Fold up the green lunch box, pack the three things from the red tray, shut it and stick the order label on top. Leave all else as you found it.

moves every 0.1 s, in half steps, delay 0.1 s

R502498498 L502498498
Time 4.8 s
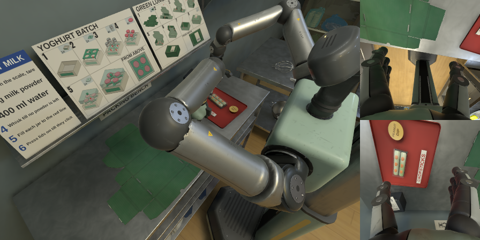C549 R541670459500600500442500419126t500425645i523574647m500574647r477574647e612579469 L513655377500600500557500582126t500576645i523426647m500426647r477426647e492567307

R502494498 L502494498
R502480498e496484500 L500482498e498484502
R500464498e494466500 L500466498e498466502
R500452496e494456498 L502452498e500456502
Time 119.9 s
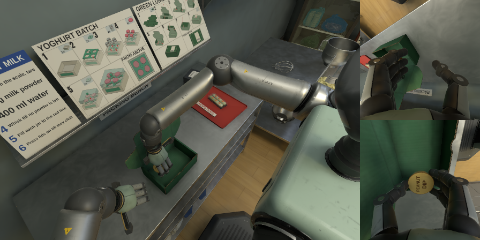C549 R471690349500600500575500434048t500468644i523527646m500534647r477527646e532589381 L452671309509593537407520470052t500536645i523466647m500466647r477466647e457586211

hold
hold
R504498502
R506498504
hold
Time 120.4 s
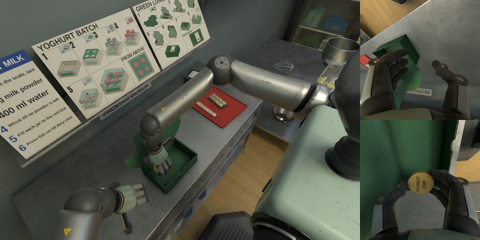C549 R471690349500600500575500434048t500468644i523527646m500534647r477527646e532589381 L452671309509593537407520470052t500536645i523466647m500466647r477466647e457586211

hold
hold
R502530500
R502562502
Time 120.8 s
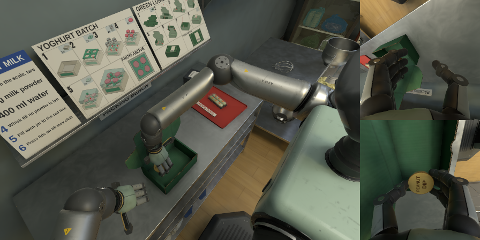C549 R471691349500600500575500434048t500468644i523527646m500534647r477527646e532590381 L452671309509593537407520470052t500536645i523466647m500466647r477466647e457586211

R504570500
R504564500
R504560500
R504554502
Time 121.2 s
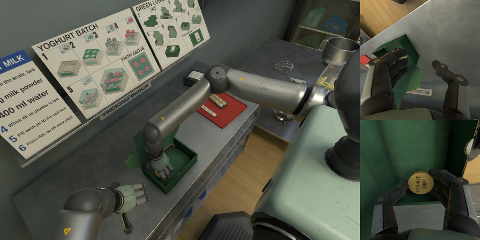C549 R471706349500600500575500434048t500468644i523527646m500534647r477527646e530601379 L452671309509593537407520470052t500536645i523466647m500466647r477466647e457586211

R504536500
R504518500t500507499m500491499r500498500
R502506500t500502500i500499500m500497500r500499500
Rt500499500i500501500m500501500r500501500
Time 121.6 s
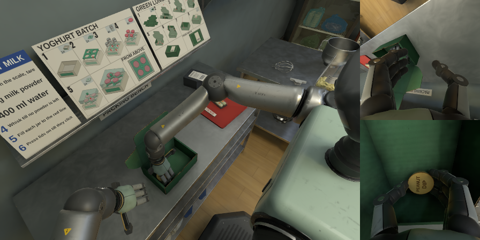C549 R471713350500600500575500434048t500468645i523527646m500534647r477527646e530604378 L452671309509593537407520470052t500536645i523466647m500466647r477466647e457586211

hold
R502496500i500502500m500501500r500501500
R502494500t500499500m500501500r500502500
R504492500t500497500i500503500m500503500r500503500
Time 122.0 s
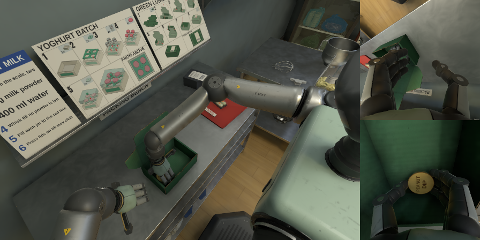C549 R471714349500600500575500434052t500466645i523528646m500536647r477528646e530604378 L452671309509593537407520470052t500536645i523466647m500466647r477466647e457586211

R504476502t500493499i500509500m500507499r500509500
R502456502t500493500i500509501m500506500r500509501
R502434500t500496501i500507501m500503500r500507501
R506416500t500498500i500504500m500499500e506444508
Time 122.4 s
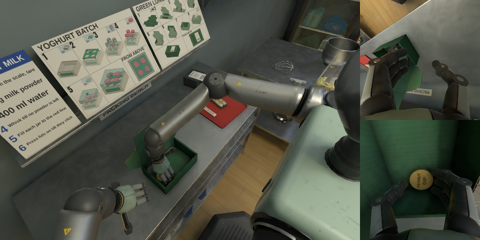C549 R471707350500600500575500434064t500461644i523536647m500542647r477536646e530598380 L452671309509593537407520470052t500536645i523466647m500466647r477466647e457586211

R516414499502500502500t500499500i500502500m500498500r500502500
R530422498504500504500m500497500
R558440502508500507500
R576456501511500511500
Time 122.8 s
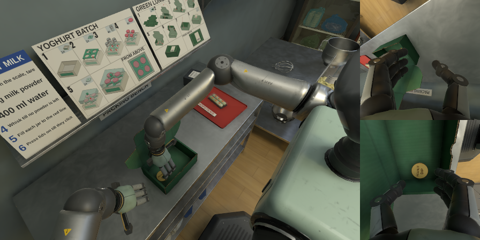C549 R475689349497600503575504434063t500459645i523539647m500540647r477539647e536586387 L452671309509593537407521470052t500536645i523466647m500466647r477466647e457586211

R556476500507500510500
hold
hold
hold
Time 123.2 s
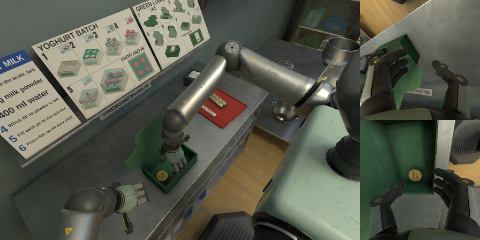C549 R484685350492599507574511434062t500459645i523539647m500539647r477539647e539583391 L453670309508593537407520470052t500536645i523466647m500466647r477466647e457586211

hold
hold
Rt500498501i500504501m500502500r500504501
Rt500490503i500515501m500510502r500515501
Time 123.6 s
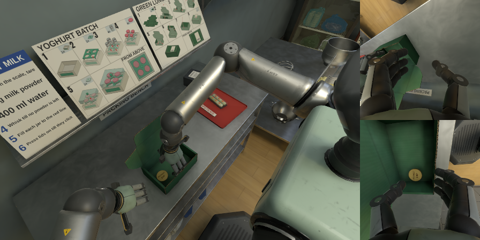C549 R484685350492599507574511434062t500459645i523539647m500539647r477539647e539583391 L452671309509593537407520470052t500536645i523466647m500466647r477466647e457586211

Rt500479503i500541496m500522502r500541496
Rt500471500i500551488m500529500r500551488
Rt500473497i500540485m500524497r500540485
Rt500484497i500522487m500514497r500520489
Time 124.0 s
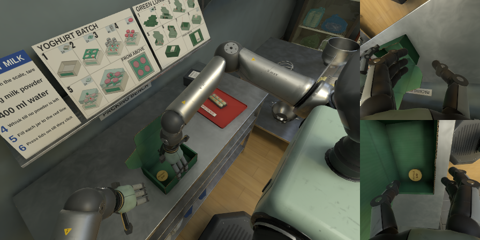C549 R484685350492599507574510434111t500436648i523585642m500565649r477585642e539583391 L452671309509593537407520470052t500536645i523466647m500466647r477466647e457586211

Rt500491498i500513490r500513490
Rt500497499i500507494
Ri500504497m500501500
R519498523502500500500t500504500m500496500
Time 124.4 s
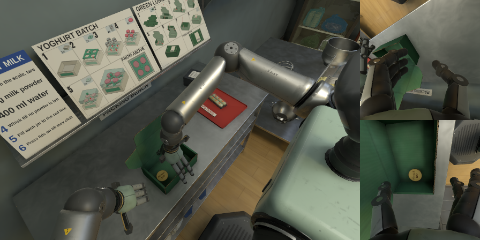C549 R484685350492599507574510434126t500424645i523601630m500574646r477601631e539583391 L452671309509593537407520470052t500536645i523466647m500466647r477466647e457586211

R550500563502502502500t500506499m500492500
R570500590502504506500t500509499m500490500e571488574
R578500599502506506500t500510500m500490500
R578500597502506504500t500510500m500490500
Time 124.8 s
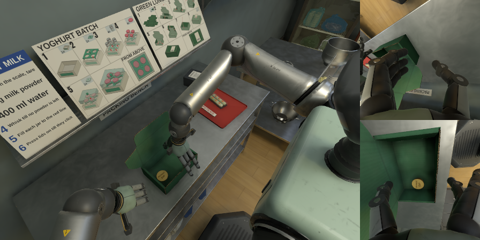C549 R492686362490599509573513433117t500431645i523602629m500566647r477603629e548582401 L452671309509593537407521470052t500536645i523466647m500466647r477466647e457586211

R576502595504504504500t500508500m500489500
R572500592504504504500t500507500m500489500e594496554
R572500594502504504500t500506500m500489500e601494548
R570502600502504504500t500507500m500489497
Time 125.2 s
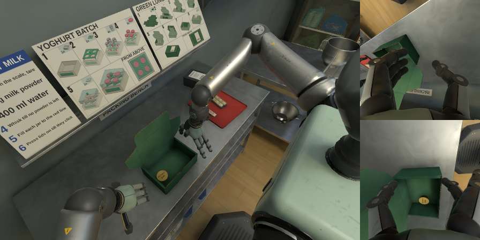C549 R508686383487599511570517431094t500441645i523602629m500553647r477603629e569581416 L452671309509593537407520470052t500536645i523466647m500466647r477466647e457586211

R565504602504504504500t500507500m500488492
R554506595502516502500t500508500m500489488
R539506582496538502500t500509498m500490487
R527506574494554500500t500509495m500491492
